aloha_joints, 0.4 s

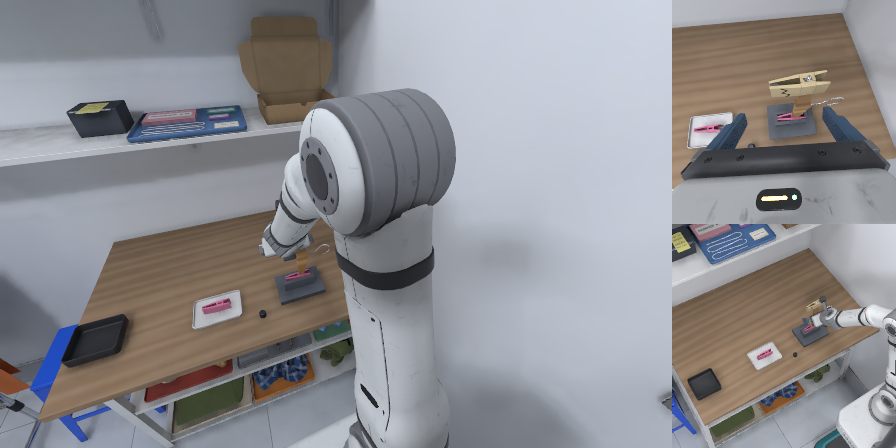R joints -8 11 130 -105 12 -67, 580 31 250, 67 -10 -73, -9 -99 6, 110. Torso joints 503. Base. Camera 4 117 768, 73 -30 -61, -38 -92 0
[-0.145, 0.192, 2.276, -1.833, 0.209, -1.168, 1.00, 0.503, 0.000, 0.000, 0.000]

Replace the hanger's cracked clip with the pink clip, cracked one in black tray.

[-0.052, 0.097, 2.287, -2.247, 0.134, -0.798, 1.00, 0.503, 0.000, 0.000, 0.000]
